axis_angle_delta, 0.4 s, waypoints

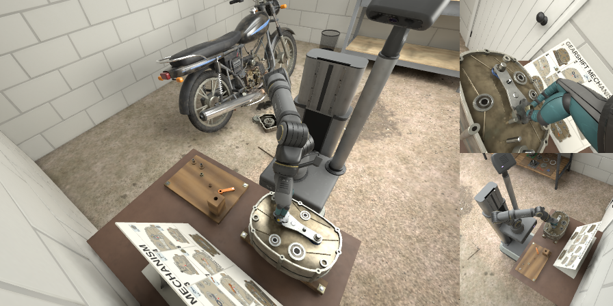R 402 103 138, 4 2 -100, 94 33 5, 1, tips 13 30 104, 13 50 106, 5 37 56. Base. Camera 700 189 695, -52 -44 -73, -60 79 -6

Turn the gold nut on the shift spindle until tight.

position: 0.0 0.1 0.0; rotation: 0.00 0.00 -1.00 48.3; gripper: 0.0; thumb: 0.2 1.5 -0.6; index: 0.3 -1.8 -0.7; middle: 0.0 0.1 -0.3
base: 0.0 0.0 0.0
